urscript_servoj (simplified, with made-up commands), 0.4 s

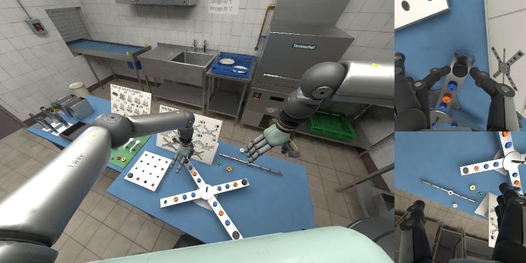R joints 139 63 -132 132 -78 17 63, 397 -324 335, 0 0 -100, 0 100 0, 126, tips 0 -75 145, 23 74 147, 0 74 147, -23 74 147. L joints 82 -1 -113 60 -71 6 -74, 553 7 88, -7 6 -100, 68 -73 -9, 33, tips 0 26 144, 23 -94 136, 0 -25 147, -23 -93 137. Torso joints 914. Base. Head -7 47. Camera 135 -12 780, 68 -8 -73, -12 -99 0
right: servoj([2.4202, 1.0928, -2.3109, 2.2961, -1.3686, 0.2918, 1.0919])
right: rq_move(0)
right: set_thumb([0.000, -0.075, 0.145])
right: set_index([0.023, 0.074, 0.147])
right: set_middle([0.000, 0.074, 0.147])
right: set_ring([-0.023, 0.074, 0.147])
left: servoj([1.4311, -0.0183, -1.9648, 1.0438, -1.2406, 0.0995, -1.2982])
left: rq_move(188)
left: set_thumb([0.000, 0.026, 0.144])
left: set_index([0.023, -0.094, 0.136])
left: set_middle([0.000, -0.025, 0.147])
left: set_ring([-0.023, -0.093, 0.137])
set_torso([0.914])
set_base([0.000, 0.000, 0.0000])
set_head([-0.1158, 0.8198])

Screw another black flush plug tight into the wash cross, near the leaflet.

left: servoj([1.4015, 0.0284, -1.8969, 1.0365, -1.2422, 0.1030, -0.5733])
left: rq_move(199)
left: set_thumb([0.000, 0.023, 0.144])
left: set_index([0.023, -0.102, 0.130])
left: set_middle([0.000, -0.021, 0.147])
left: set_ring([-0.023, -0.103, 0.129])
set_base([0.000, 0.000, -0.0003])
